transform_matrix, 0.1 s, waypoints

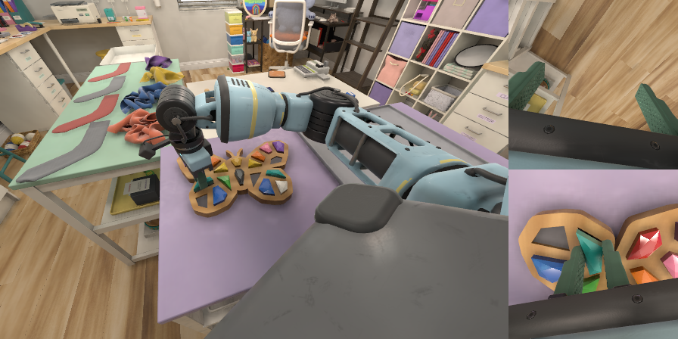R 541 -176 43, 0 0 -100, 99 -11 0, 23. L 414 335 286, 0 0 -100, 0 100 0, 110. Base. Head -43 46. Camera 198 -55 430, 51 -47 -72, -68 -73 0
right matrix: 0.111 0.994 0.000 0.541 0.994 -0.111 -0.002 -0.176 -0.002 0.000 -1.000 0.043; gripper: 0.023
left matrix: -1.000 0.000 0.000 0.414 0.000 1.000 0.000 0.335 0.000 0.000 -1.000 0.286; gripper: 0.110
base: 0.000 0.000 0.000
head: -0.749 0.800

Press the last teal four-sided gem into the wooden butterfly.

right matrix: 0.118 0.993 0.000 0.540 0.993 -0.118 -0.003 -0.178 -0.003 0.000 -1.000 0.038; gripper: 0.013
left matrix: -1.000 0.000 0.000 0.414 0.000 1.000 0.001 0.336 0.000 0.001 -1.000 0.286
head: -0.732 0.798
